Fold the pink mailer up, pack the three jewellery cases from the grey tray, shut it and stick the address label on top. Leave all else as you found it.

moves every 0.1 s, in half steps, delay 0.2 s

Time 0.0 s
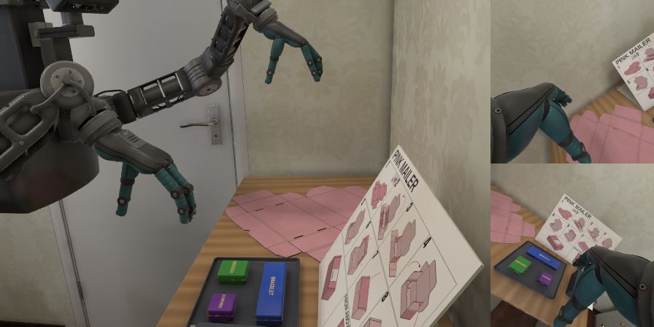C517 R458561399499600500598501480096t515488623i521606624m504606625r487607622e374558351 L526522498499600500402499520096t515512623i521394624m504394625r487393622e464522570

hold
R500498500 L500498500
R500490500e500490500 L500490500e500490500
R500480500e500480500 L500480500e500480500
R500470500e498470499 L500470500e500470500
R500464500e500464500 L500464500e500464500
R500454500e503458500 L500454500e500456497
R500450500e507458501 L500448500e500454497
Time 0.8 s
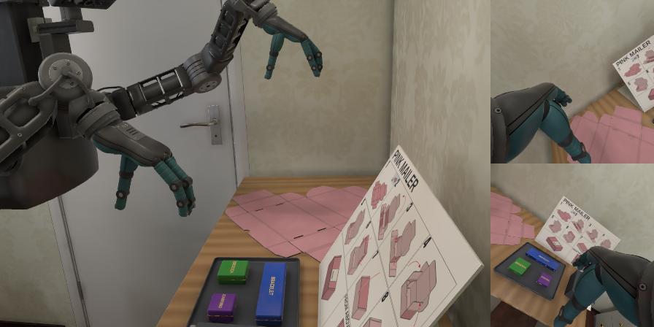C517 R458557399499600500598501480096t515488623i521606624m504606625r487607622e374553351 L526518498499600500402499520096t515512623i521394624m504394625r487393622e464516570

R500452500e506460502 L500452500e500454497
R500456500e502458501 L500456500e500456500
R500454500e500454500 L500456500e500456500
R500454500e500454500 L500454500e500456500
R500454500e500454500 L500454500e500454500
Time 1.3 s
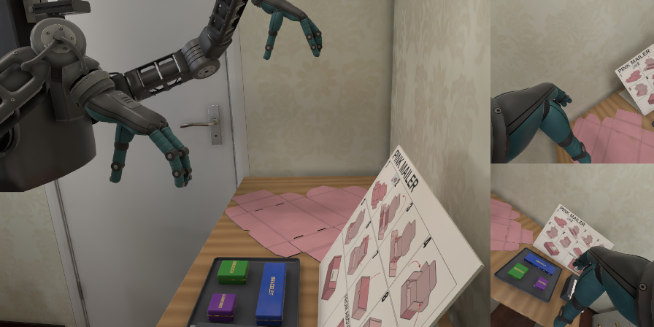C517 R458545399499600500598501480096t515488623i521606624m504606625r487607622e375542352 L526506498499600500402499520096t515512623i521394624m504394625r487393622e464505569

R500454500e500454500 L500454500e500454500
R500456500e498454499 L500458500e500456500
R500460500e500458500 L500458500e500458500
R500462500e500460500 L500460500e500460500
R500460500e500460500 L500460500e500460500
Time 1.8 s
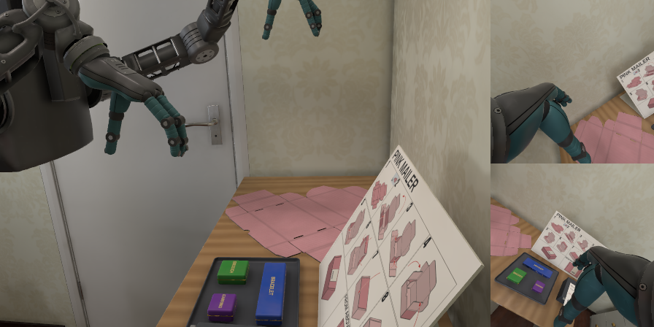C517 R458533399499600500598501480096t515488623i521606624m504606625r487607622e375530351 L526494498499600501402499520096t515512623i521394624m504394625r487393622e464493569

R500458500e500460500 L500460500e500460500
R500458500e500460500 L500460500e500460500
R500460500e500460500 L500460500e500460500
R500462500e500460500 L500462500e500460500
R500462500e500460500 L500462500e500460500
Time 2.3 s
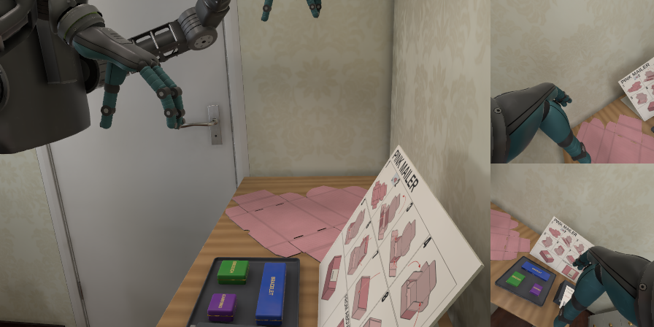C517 R458522399499600500598501480096t515488623i521606624m504606625r487607622e375520352 L526483498499600500402499520096t515512623i521394624m504394625r487393622e464483569

R500462500e500462500 L500462500e500462500
R500464500e500462500 L500462500e500462500
R500464500e499464502 L500464500e502464501
R500458500e500458500 L500458500e500458500
R500456500e500458500 L500458500e500458500
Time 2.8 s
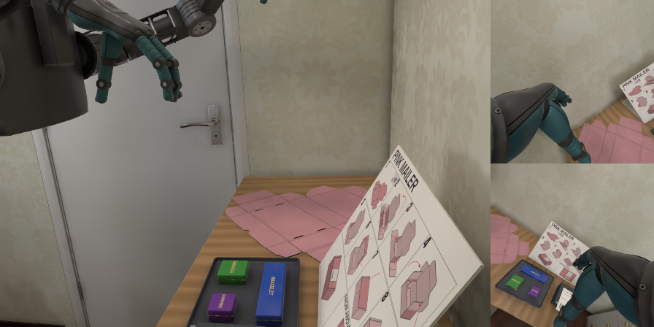C517 R458513399499600500598501480096t515488623i521606624m504606625r487607622e375510351 L526474498499600500402499520096t515512623i521394624m504394625r487393622e464473569

R500460500e500458500 L500458500e500458500
R500460500e500458500 L500460500e500460500
R500460500e500460500 L500460500e500460500
R501462498e500460500 L500462500e500462500
R500468500e496462499 L500468500e500464503
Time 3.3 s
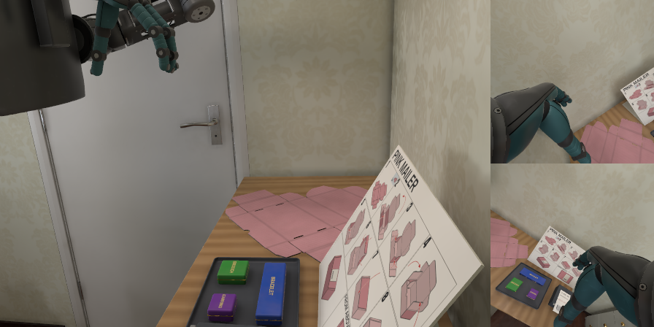C517 R458503399499600500598501480096t515488623i521606624m504606625r487607622e375500351 L526464498499600500402499520096t515512623i521394624m504394625r487393622e464463569

R500476500e490464500 L500476500e501470506
R500486500e493476499 L500486500
L500494500
hold
hold
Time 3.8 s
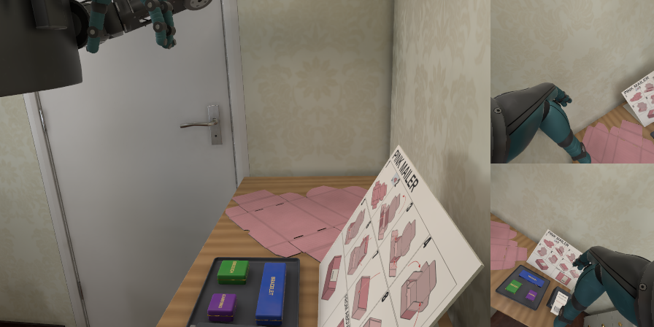C517 R458497399499600500598501480096t515488623i521606624m504606625r487607622e374493351 L526458498499600500402499520096t515512623i521394624m504394625r487393622e464457570

hold
hold
R519528521504496493500
R538558542509494486500
R546580551509498486500
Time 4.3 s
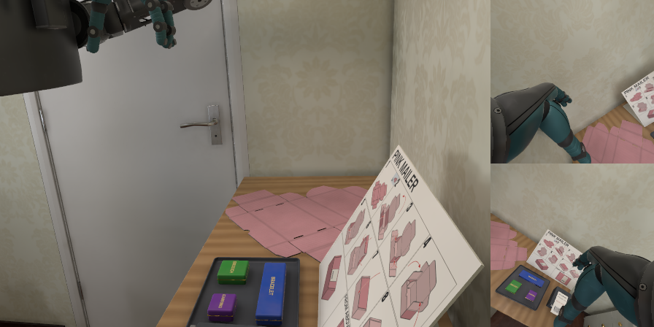C517 R459498400501600501598499481096t515488623i521606624m504606625r487607622e374494351 L526457498499600500402499520096t515512623i521394624m504394625r487393622e464457570

R543582546508506491500
R536588538507518495500
R529592531507528501500
R524590525503534505500
R522588523504536508500
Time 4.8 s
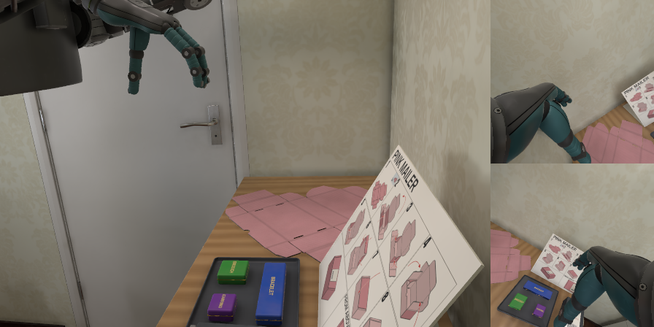C517 R469517410508599507596494474096t515488623i521606624m504606625r487607622e379506356 L526457498499600501402499520096t515512623i521394624m504394625r487393622e464457570

R521586522504536508500
R519588521504536508500
R519586521504536508500
R519586521504536508500
R519588521502536510500
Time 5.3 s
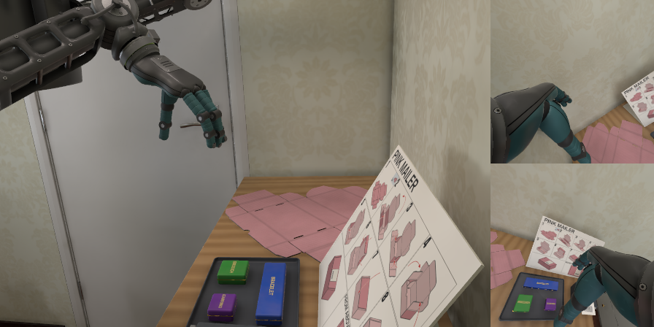C517 R474540416503600508584502445096t515488623i521606624m504606625r487607622e389520366 L526457498499600501402499520096t515512623i521394624m504394625r487393622e464457570

R519588521502536510500
R521586522504536508500e527538549
R519586521502536507500e525534549
R519588521502536507500e525534552
R518588522504534508500
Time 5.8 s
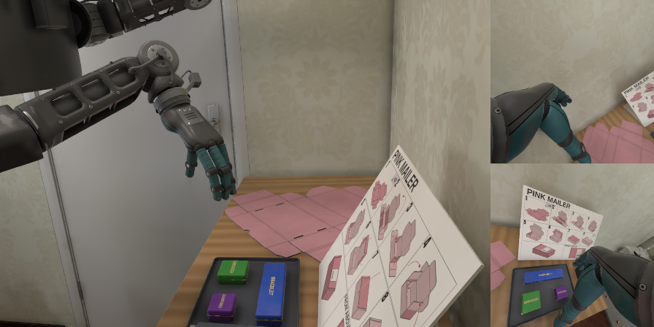C517 R478562421498599511562510422096t515488623i521606624m504606625r487607622e396531378 L526457498499600501402499520096t515512623i521394624m504394625r487393622e464457570

R519588521504534508500
R518582520504534508500
R511554515502522504500
hold
hold
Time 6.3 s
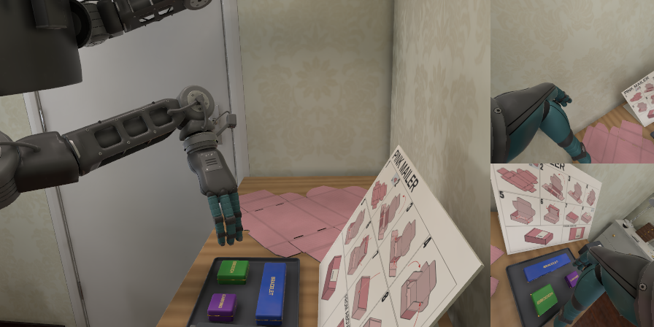C517 R483585427495599515534516407096t515488623i521606624m504606625r487607622e401538392 L526457498499600501402499520096t515512623i521394624m504394625r487393622e464457570

R498498499500500500500
R500500500
L501502498
L503508497
L504518493500502500500
L506528487501504498500e508526494
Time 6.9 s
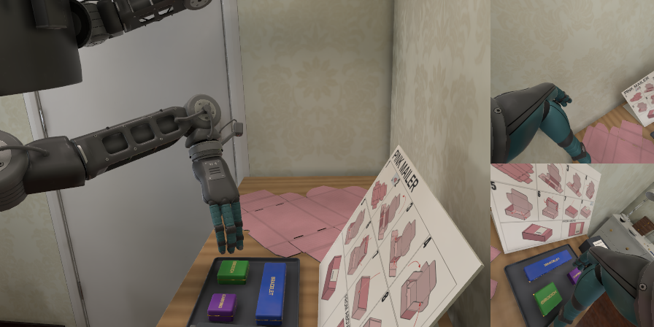C517 R483585427495599515533515407096t515488623i521606624m504606625r487607622e401538392 L526458498499600500402499520096t515512623i521394624m504394625r487393622e464457570

L507538482503506500500e511534486
L508548478502506501500e511542486
L509556479502508501500e511548486
L510564475501508498500e511556486
L510572472501508498500e511568480
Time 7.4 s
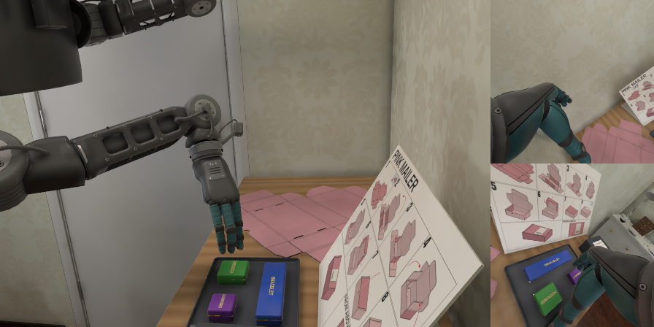C517 R483585427495599515534515407096t515488623i521606624m504606625r487607622e401539392 L528467494499600502403499524096t515512623i521394624m504394625r487393622e466466567

L507578472500508500500e508574481
L506586474500508500500e504580480
L503588474498508499500e501582480
L503594477497508500500e494590482
L501600480e487596481
